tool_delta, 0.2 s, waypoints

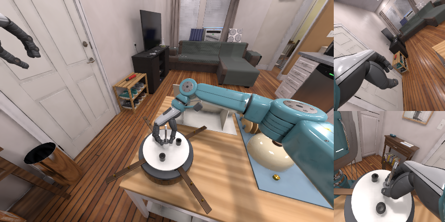R -4 373 270, 6 90 -43, -99 1 -12, 20, tips 16 29 124, 21 64 125, 4 64 125. L -387 80 334, -1 94 34, 5 34 -94, 33, tips 15 -23 124, 21 -71 125, 4 -71 125. Base. Head 0 39. Camera 543, 0 63 78, 100 0 0

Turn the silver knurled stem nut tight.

R499499499475500549485t501513497i500492498m500495499 L500500500500500500499t500501500i500500500m500500500 B500500500 E500500
